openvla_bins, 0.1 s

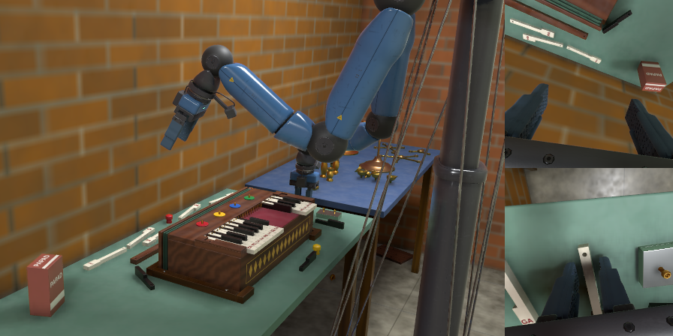R 180 132 1987, -4 96 27, 93 14 -35, 27. L -191 -73 1384, -49 80 34, -24 25 -94, 94. Base. Camera 677, 4 -96 -27

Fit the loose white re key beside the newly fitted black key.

128 129 128 128 128 128 74 128 128 128 128 128 128 255 128 128 128
